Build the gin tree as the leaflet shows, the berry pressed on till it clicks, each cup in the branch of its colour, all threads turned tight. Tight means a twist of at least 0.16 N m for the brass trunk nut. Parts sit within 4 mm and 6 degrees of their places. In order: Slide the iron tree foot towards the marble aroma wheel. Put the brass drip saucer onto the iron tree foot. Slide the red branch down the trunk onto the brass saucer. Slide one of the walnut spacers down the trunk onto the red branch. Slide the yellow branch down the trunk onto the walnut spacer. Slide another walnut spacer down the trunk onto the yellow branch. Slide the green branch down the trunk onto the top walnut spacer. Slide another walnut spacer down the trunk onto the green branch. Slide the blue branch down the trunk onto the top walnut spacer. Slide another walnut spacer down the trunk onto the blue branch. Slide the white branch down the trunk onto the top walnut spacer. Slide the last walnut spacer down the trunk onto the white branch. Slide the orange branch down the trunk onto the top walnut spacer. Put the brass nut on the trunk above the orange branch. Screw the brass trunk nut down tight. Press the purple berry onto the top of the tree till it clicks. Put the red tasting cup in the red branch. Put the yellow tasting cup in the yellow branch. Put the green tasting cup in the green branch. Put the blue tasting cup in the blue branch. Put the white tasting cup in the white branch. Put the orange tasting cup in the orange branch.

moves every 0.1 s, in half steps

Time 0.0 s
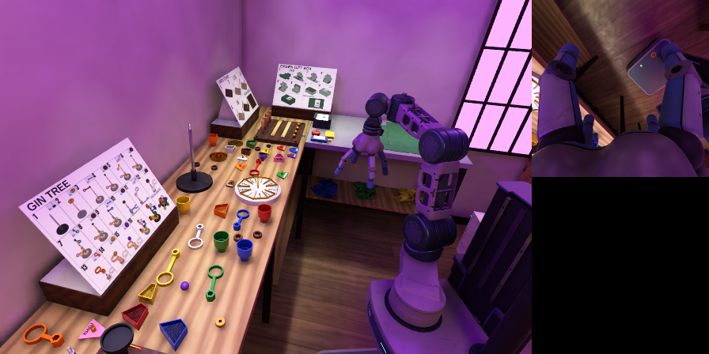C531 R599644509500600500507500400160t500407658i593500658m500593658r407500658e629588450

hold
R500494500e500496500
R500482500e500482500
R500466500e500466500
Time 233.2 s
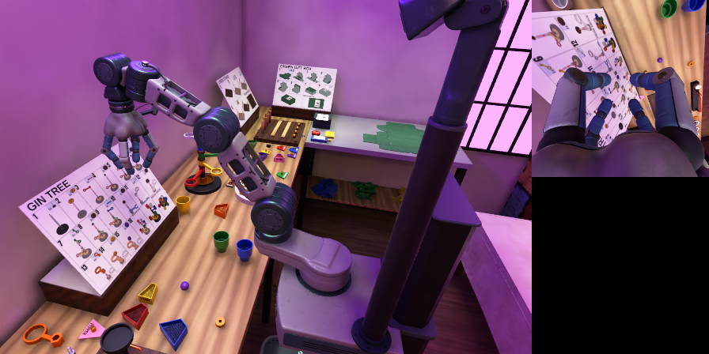C531 R410610450500600500513500401050t500466658i534500657m500534657r465500658e473576435

B504500500
hold
hold
hold
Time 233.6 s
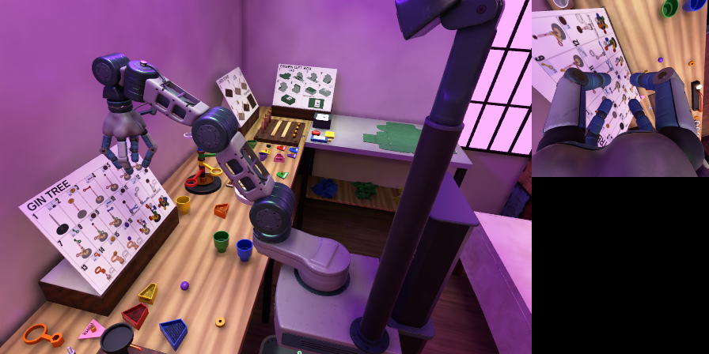C531 R409610450500600500513500401050t500466658i534500657m500534657r465500658e472576435

hold
hold
hold
R502508486500504500500
R500520468500508500500
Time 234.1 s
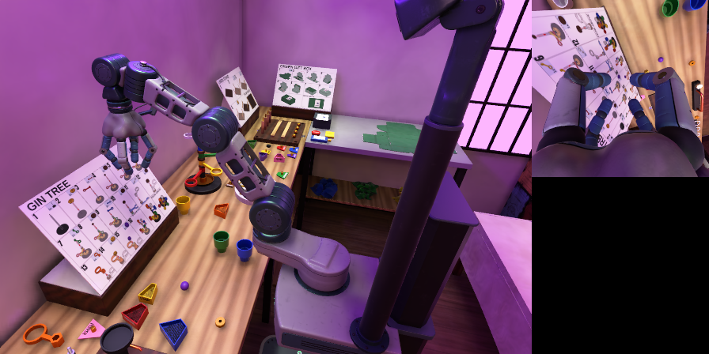C531 R409611449500600500512500401050t500466658i534500657m500534657r465500658e473576435

R501534440500512500500
R499548418500518500500
R497556402500522500500
R495556396500524500500
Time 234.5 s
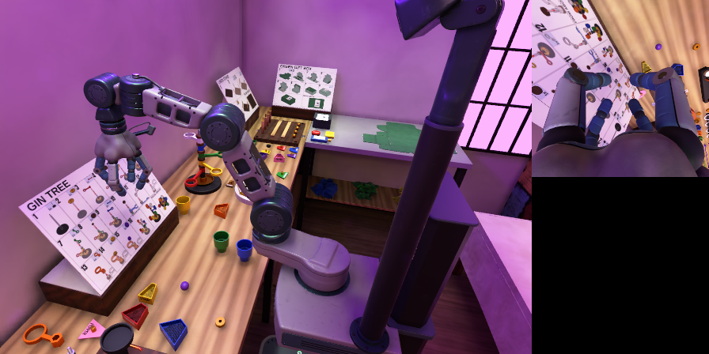C531 R409621433500600500500500400050t500466658i534500657m500534657r465500658e479571428

R492556393500524500500
R490556392500526500500
R487552391499526502500e489498443
R482550391499526502500e482504443
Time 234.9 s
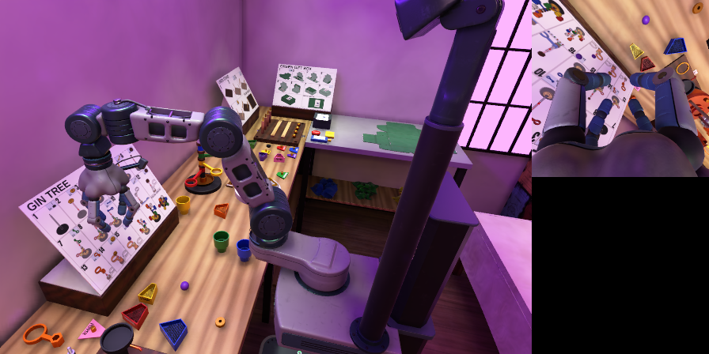C531 R406633410500600500481500402050t500466658i534500657m500534657r465500658e478570417

R478548391500526500500e474512444
R475548392500528500500
R470550395499530502500
R465556397499532502500
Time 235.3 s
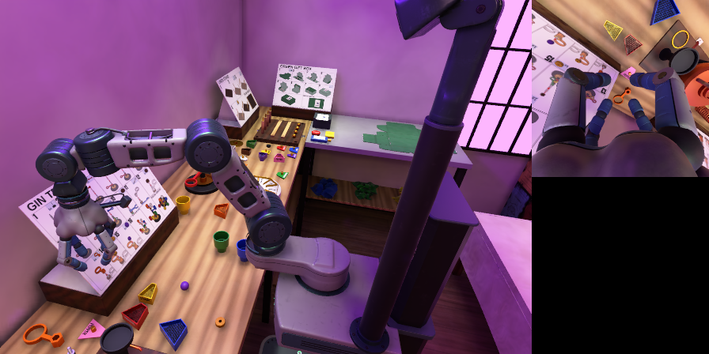C531 R401643387500600500461500408050t500466658i534500657m500534657r465500658e471574404

R453564409499536502500
R445572423500540500500
R435582443499544502500
R430588460499546502500
